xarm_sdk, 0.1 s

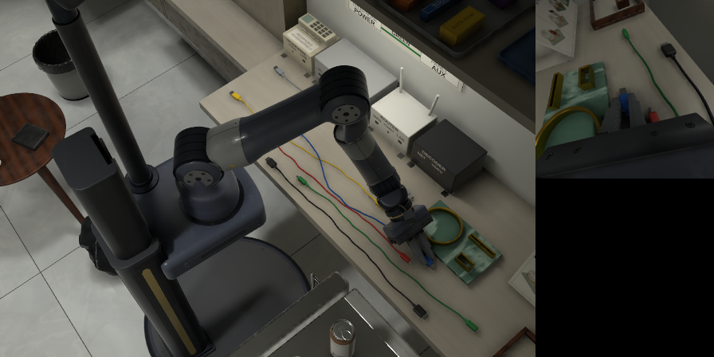R 432 -391 18, 4 -77 -63, -100 -5 0, 15. Camera -165 -816 1418, 24 51 -83, 84 -54 -9
arm.set_servo_cartesian([431.9, -391.4, 17.7, 179.8, -50.8, -87.0])
arm.set_gripper_position(115)

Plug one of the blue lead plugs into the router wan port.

arm.set_servo_cartesian([431.6, -391.6, 20.9, 179.8, -50.8, -87.0])
arm.set_gripper_position(0)
